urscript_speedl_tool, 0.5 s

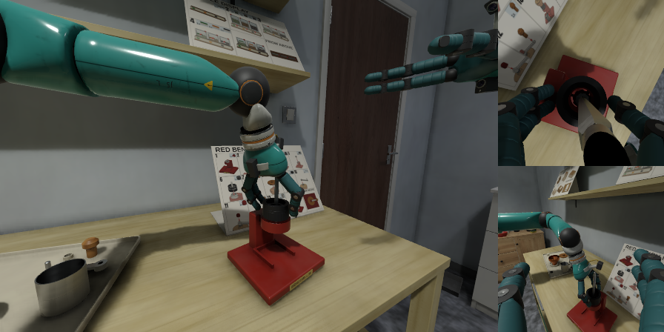R 228 -110 268, -98 7 20, 19 -5 98, 126, tips 0 -75 146, 12 74 147, -12 74 147. L 57 135 350, 26 91 32, 78 0 -62, 66, tips 0 42 146, 12 -41 147, -12 -41 147. Base. Camera 274, 0 14 99, 100 0 0

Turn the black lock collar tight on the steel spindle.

speedl(in_tool([0.000, 0.000, 0.000, 0.00, 0.00, 0.00]), a=5) # right
rq_move(0) # right
set_thumb([0.000, 0.000, 0.000]) # right
set_index([0.000, 0.000, 0.000]) # right
set_middle([0.000, 0.000, 0.000]) # right
speedl(in_tool([0.006, 0.002, 0.000, 0.83, 0.03, -1.81]), a=5) # left
rq_move(120) # left
set_thumb([0.000, 0.000, 0.000]) # left
set_index([0.000, 0.000, 0.000]) # left
set_middle([0.000, 0.000, 0.000]) # left
set_base([0.000, 0.000, 0.000])
